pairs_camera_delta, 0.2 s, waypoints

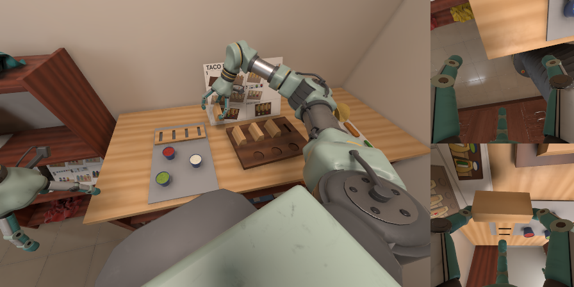R -8 -163 671, -37 65 67, -27 61 -74, 91, tips 0 -59 146, 47 31 147, -39 23 147. L -400 161 366, 0 64 77, 88 -37 31, 142, tips 0 82 147, 71 -41 147, -71 -41 147. Base. Head -29 50. Camera 554, 0 -64 -77

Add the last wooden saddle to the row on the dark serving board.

R: position x=+63 y=-14 z=+7 rotation rx=+0.0 ry=-0.5 rz=-0.7 grip=-14 thumb thumb_x=+0 thumb_y=+6 thumb_z=+0 index index_x=-7 index_y=-8 index_z=+0 middle middle_x=+0 middle_y=+0 middle_z=+0 | L: position x=+0 y=+0 z=+0 | base forward=+0 left=+0 turn_left=+0.0
